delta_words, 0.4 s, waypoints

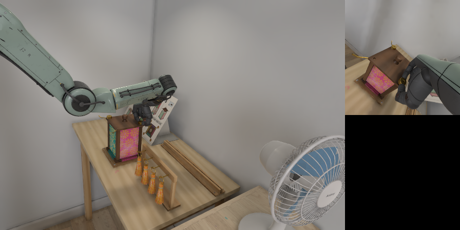R -102 468 970, -2 100 3, -67 -4 74, 9, tips 22 36 128, 24 75 130, 8 53 85, -13 49 75. Base. Camera 660, 4 39 92, 99 -10 0

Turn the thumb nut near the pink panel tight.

R right 1 up 1 near 2 cw 32 close 4t500502499i500496499m500500493r500501495 B500500500
